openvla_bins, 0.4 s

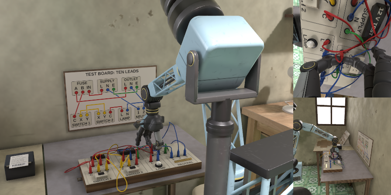R 29 246 1404, 2 97 26, -51 -22 83, 4, tips 0 -16 159, 30 96 176, 0 11 162, -30 95 176. Camera 1519, 0 -96 -27

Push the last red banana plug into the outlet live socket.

128 131 129 128 128 128 0 128 128 128 128 128 128 128 128 128 128 128 128
